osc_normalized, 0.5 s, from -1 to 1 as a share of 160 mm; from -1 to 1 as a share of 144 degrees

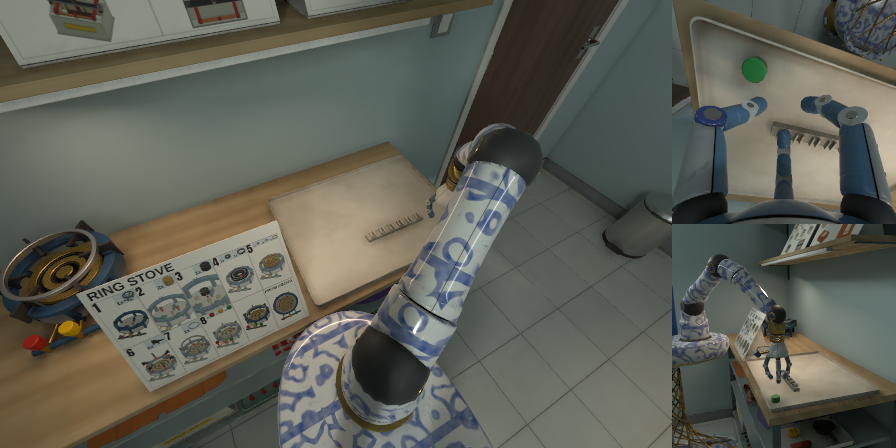R 368 -447 881, 0 1 -100, 24 97 1, 45, tips 0 -30 146, 26 15 146, -26 15 147. Base. Camera 7 117 1601, 55 -28 -79, -46 -89 0

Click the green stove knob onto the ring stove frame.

[-0.133, -0.269, -0.133, 0.000, 0.002, -0.027, 0.37, 0.000, 0.000, 0.000, 0.000, 0.000, 0.000, 0.000, 0.000, 0.000, 0.000, 0.000, 0.000]
